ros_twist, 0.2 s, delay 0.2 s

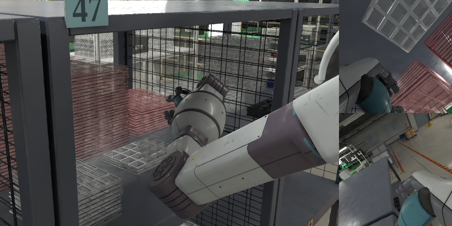R 440 -340 1434, 80 -29 -52, -39 -91 -9, 119, tips 21 -14 152, 30 130 154, 6 130 155. L 863 -232 962, 94 -35 2, -2 0 100, 31, tips 22 -32 153, 30 -83 155, 6 -84 155. Camera -20 819 1363, 61 -73 -30, -76 -65 2

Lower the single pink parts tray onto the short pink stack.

right_twist: {linear: {x: 0.000, y: 0.000, z: 0.000}, angular: {x: 0.00, y: 0.00, z: 0.00}}
right_gripper: {position: 0.119}
right_thumb: {thumb_x: 0.000, thumb_y: 0.000, thumb_z: 0.000}
right_index: {index_x: 0.000, index_y: 0.000, index_z: 0.000}
right_middle: {middle_x: 0.000, middle_y: 0.000, middle_z: 0.000}
left_twist: {linear: {x: 0.028, y: 0.008, z: 0.016}, angular: {x: -0.01, y: -0.02, z: 0.01}}
left_gripper: {position: 0.031}
left_thumb: {thumb_x: 0.000, thumb_y: 0.000, thumb_z: 0.000}
left_index: {index_x: 0.000, index_y: 0.000, index_z: 0.000}
left_middle: {middle_x: 0.000, middle_y: 0.000, middle_z: 0.000}
